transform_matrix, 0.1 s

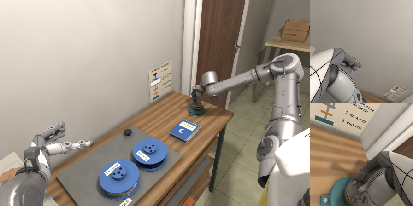R 469 -736 931, 0 0 -100, 60 -80 0, 36, tips 15 26 133, 25 77 135, 7 80 135, -11 46 61. L 645 34 1234, -13 -96 -26, -99 13 0, 104, tips 9 10 133, 25 -112 135, 7 -113 135, -11 -113 131. Base. Camera 244 308 1599, 38 -75 -54, -90 -42 -4
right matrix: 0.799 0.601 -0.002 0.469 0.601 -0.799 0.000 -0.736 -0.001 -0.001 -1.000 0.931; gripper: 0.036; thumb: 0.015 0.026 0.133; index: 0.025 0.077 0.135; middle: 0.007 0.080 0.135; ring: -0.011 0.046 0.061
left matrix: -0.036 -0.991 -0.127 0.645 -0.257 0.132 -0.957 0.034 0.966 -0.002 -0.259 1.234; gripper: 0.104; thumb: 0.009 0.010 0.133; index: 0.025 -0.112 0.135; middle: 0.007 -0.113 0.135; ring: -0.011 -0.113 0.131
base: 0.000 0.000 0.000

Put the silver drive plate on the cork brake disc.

right matrix: 0.799 0.601 0.000 0.469 0.601 -0.799 0.000 -0.736 0.000 0.000 -1.000 0.925; gripper: 0.021; thumb: 0.015 0.047 0.128; index: 0.024 0.070 0.133; middle: 0.006 0.069 0.131; ring: -0.011 0.046 0.062
left matrix: -0.036 -0.991 -0.127 0.645 -0.255 0.132 -0.958 0.035 0.966 -0.002 -0.257 1.234
